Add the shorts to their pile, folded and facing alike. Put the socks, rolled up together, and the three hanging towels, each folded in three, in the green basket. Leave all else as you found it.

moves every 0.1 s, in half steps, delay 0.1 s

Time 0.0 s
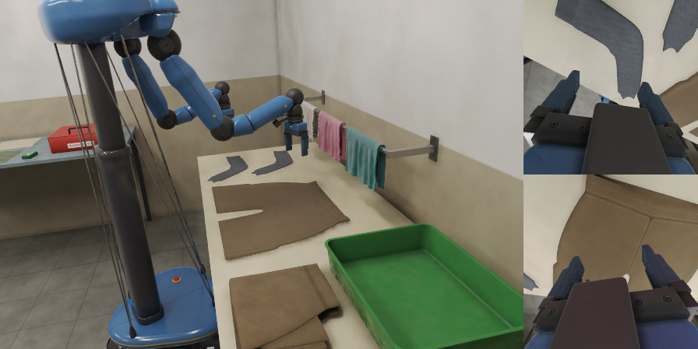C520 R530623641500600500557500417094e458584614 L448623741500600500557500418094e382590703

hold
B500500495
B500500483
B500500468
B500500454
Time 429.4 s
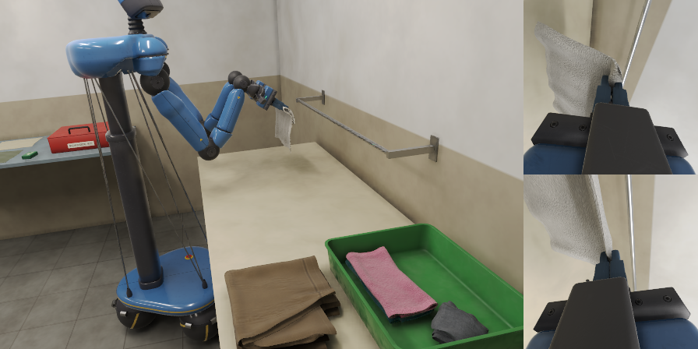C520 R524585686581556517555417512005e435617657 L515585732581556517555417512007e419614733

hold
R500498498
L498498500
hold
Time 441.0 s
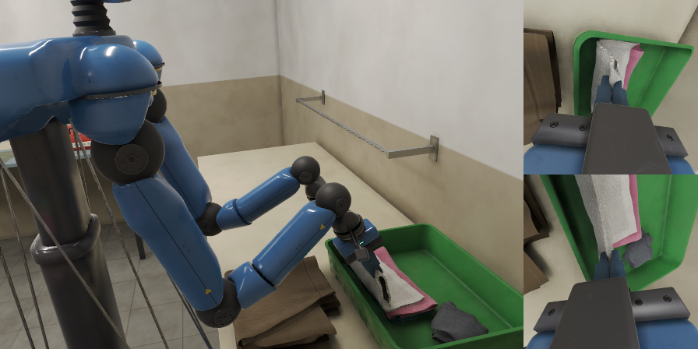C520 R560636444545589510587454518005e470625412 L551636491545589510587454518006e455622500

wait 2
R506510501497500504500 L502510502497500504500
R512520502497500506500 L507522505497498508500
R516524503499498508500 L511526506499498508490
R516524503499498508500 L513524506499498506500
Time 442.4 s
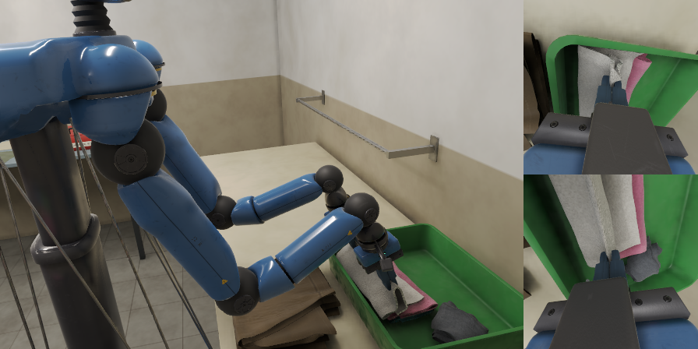C520 R571649447533594507592466520005e481620416 L561649493533594507592467521005e466617500

R522514504 L519514505499500504500
R520514503497500504500 L521514506499500504500
R520512503497500504500 L521512508499500506500
R522510504499500504500 L521510508
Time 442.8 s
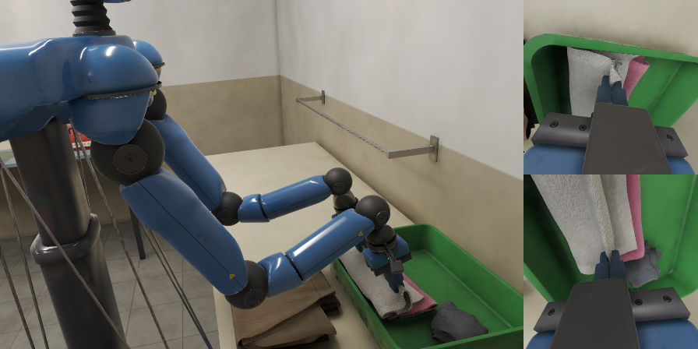C520 R576652448530595506593469521005e486618417 L565652494530595506593470521005e471614501

R522508504499500504500 L519508505499500504500
R520508501499500504500 L517508505
R518506501 L517506505500500502500
R518506503500500502500 L517506505500500502500
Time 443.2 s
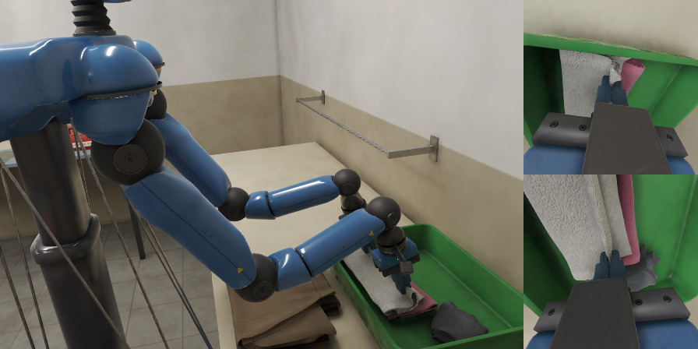C520 R580654449528596506594472521005e490615418 L570654495528596506594471521005e475611501

R518504503 L517504505
R516504503500500502500 L515504505500500502500
L510502504
hold
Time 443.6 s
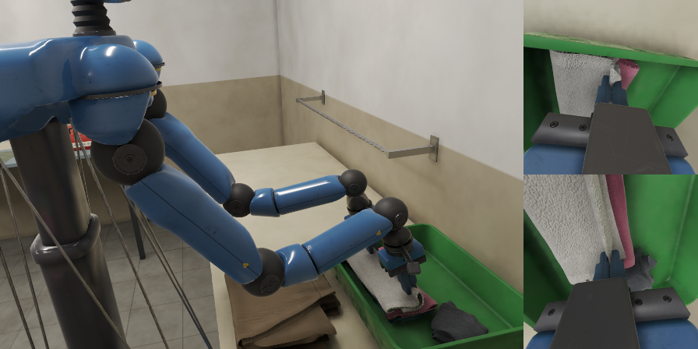C520 R583655450527596506594473521005e494613419 L573655496527596505594473521005e478609501

hold
hold
R500500498498500500510 L498498502502500502510
R500500498498500500513 L500498502502500502513
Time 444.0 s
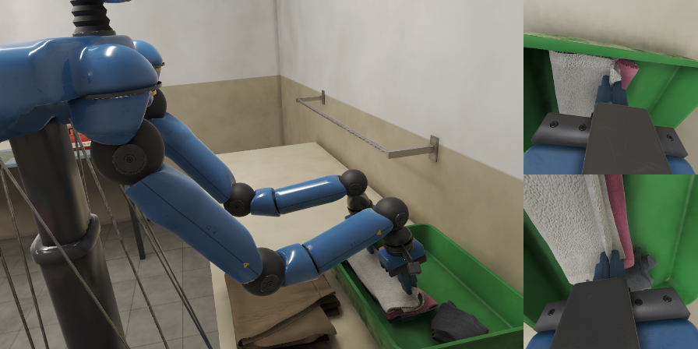C520 R583655450527596506594472521005e494613419 L573655496527596506594473521005e478609501

R500498500
R500496500500500500508 L500496500500500500517
L500494500
R502494500 L502494500
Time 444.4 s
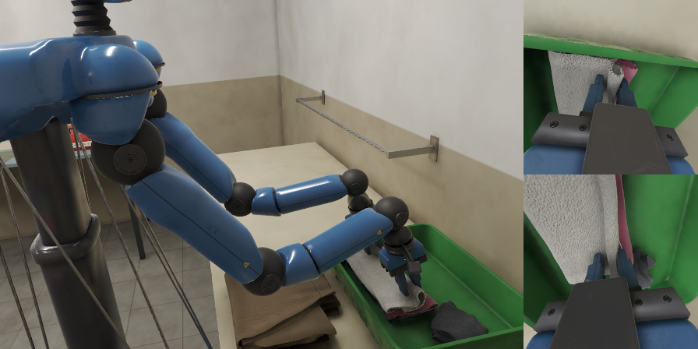C520 R583654449527596505594472521024e494613419 L573654496526596506594473521024e478608501

R508492501 L508492501
R513492504 L514492502
R519492505 L519492505500500498500
R521494506501500496503 L519494505501500496503
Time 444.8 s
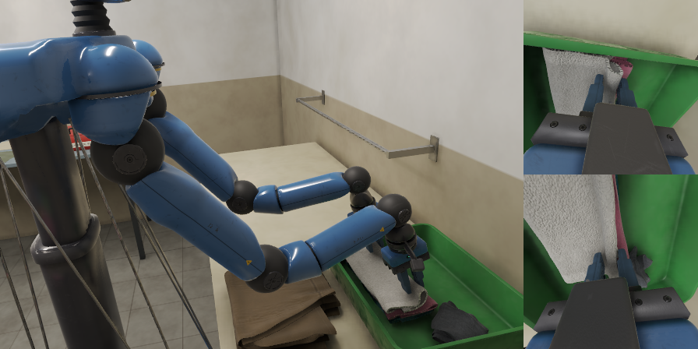C520 R586653450527596505594472521024e496610420 L576653497527596506594473521024e481606501

R522494504501500494500 L522494504501500496500
R521494506501500494505 L522494504503500494504
R518492503501500494500 L517492505503500494500
R514490502501500492504 L516490503501500492504
